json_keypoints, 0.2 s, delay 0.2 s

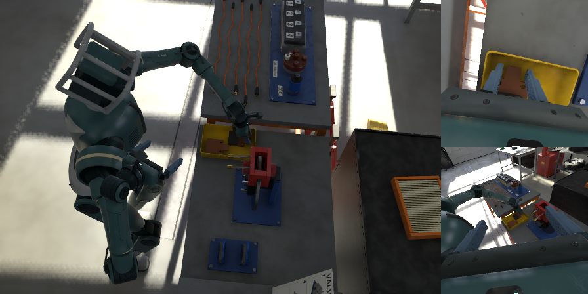R 250 -245 568, 56 76 -34, 82 -57 8, 110. L 587 181 27, 35 -4 -93, -12 -99 -1, 41. Base. Camera 346 -984 1742, 5 54 -84, 100 -2 5
{"right": {"points": [183.3, -335.7, 608.9, 196.8, -207.8, 563.1, 303.5, -281.4, 573.5]}, "left": {"points": [544.6, 185.4, 139.4, 583.4, 150.4, 27.0, 590.9, 211.3, 27.4]}, "base": [0.0, 0.0, 0.000]}

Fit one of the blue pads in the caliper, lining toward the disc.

{"right": {"points": [183.4, -335.6, 608.8, 213.2, -219.1, 564.6, 287.1, -270.0, 571.8]}, "left": {"points": [543.5, 185.5, 147.9, 583.1, 150.0, 35.9, 590.8, 211.6, 36.3]}, "base": [0.1, 0.0, 0.000]}
